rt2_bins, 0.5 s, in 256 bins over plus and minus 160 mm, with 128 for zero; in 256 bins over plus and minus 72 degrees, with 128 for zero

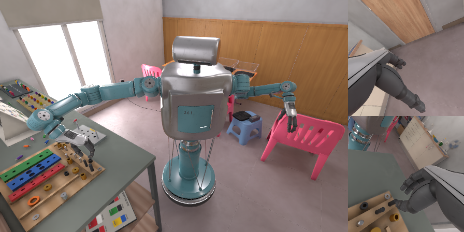R 402 -519 117, 1 5 -100, 13 99 5, 26, tips 15 26 124, 24 67 126, 7 67 125. L 145 540 51, 0 0 -100, -100 0 0, 96, tips 15 12 123, 21 -106 124, 4 -106 125. Base. Camera 951 -137 676, -83 2 -56, 3 100 -1

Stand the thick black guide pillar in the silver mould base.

0 135 132 99 128 128 128 184 128 128 128 128 128 128 128 128 128 128 128 128 128 128 128 0 128 128 128 128 128 128 128 128 128 128 128 128
